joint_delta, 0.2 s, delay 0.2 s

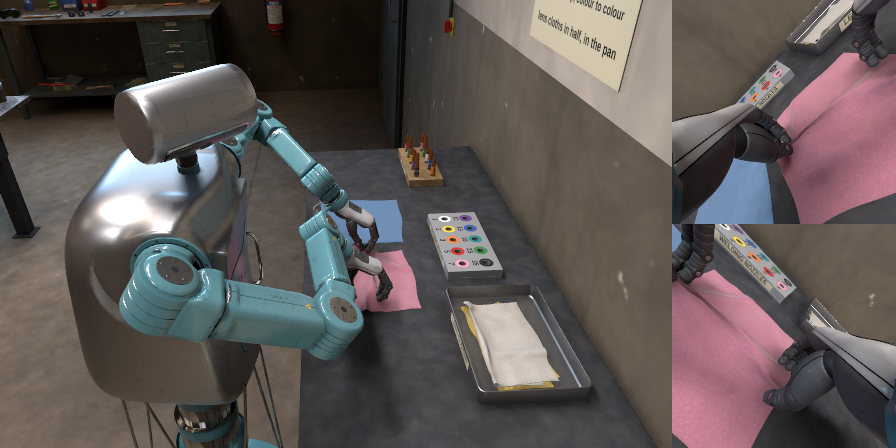R joints 64 -12 -88 89 20 -102 92, 390 145 32, 0 0 -100, 100 0 0, 45, tips 15 17 125, 21 77 126, 4 78 125. L joints 65 86 -88 135 30 -52 71, 387 335 40, 0 0 -100, -100 0 0, 0, tips 16 -53 122, 21 -68 124, 4 -62 125. Torso joints 313. Base. Camera 315 -850 846, 1 85 -52, 100 -2 -3

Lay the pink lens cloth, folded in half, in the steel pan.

R486502487484487520504501t500500500i500500500m500500500 Lt499497498i500501500m500502499 B500500500
